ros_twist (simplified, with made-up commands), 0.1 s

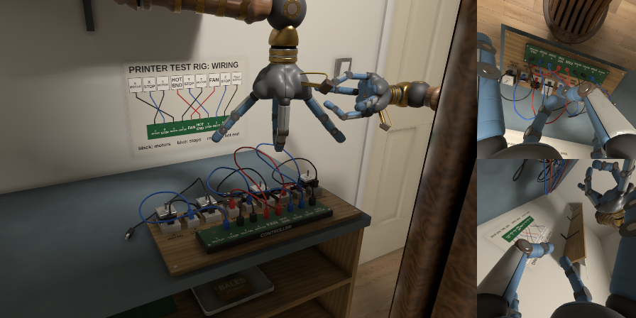R 583 -326 254, 33 94 0, 0 0 100, 24, tips 0 -21 179, 146 0 157, 0 22 178, -146 0 157. L 433 -43 196, 0 0 -100, -89 46 0, 4, tips 0 14 176, 142 0 161, 0 -10 174, -142 0 161. Base. Camera -176 386 451, 82 -44 -37, -47 -88 1

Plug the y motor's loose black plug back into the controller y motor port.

right_twist: {linear: {x: 0.000, y: 0.000, z: 0.000}, angular: {x: 0.00, y: 0.00, z: 0.00}}
right_gripper: {position: 0.024}
right_thumb: {thumb_x: 0.000, thumb_y: 0.000, thumb_z: 0.000}
right_index: {index_x: 0.000, index_y: 0.000, index_z: 0.000}
right_middle: {middle_x: 0.000, middle_y: 0.000, middle_z: 0.000}
right_ring: {ring_x: 0.000, ring_y: 0.000, ring_z: 0.000}
left_twist: {linear: {x: 0.062, y: 0.243, z: 0.035}, angular: {x: 0.02, y: 0.01, z: -1.40}}
left_gripper: {position: 0.019}
left_thumb: {thumb_x: 0.000, thumb_y: 0.000, thumb_z: 0.000}
left_index: {index_x: 0.000, index_y: 0.000, index_z: 0.000}
left_middle: {middle_x: 0.000, middle_y: 0.000, middle_z: 0.000}
left_ring: {ring_x: 0.000, ring_y: 0.000, ring_z: 0.000}
cmd_vel: {linear: {x: 0.000, y: 0.000}, angular: {z: 0.00}}
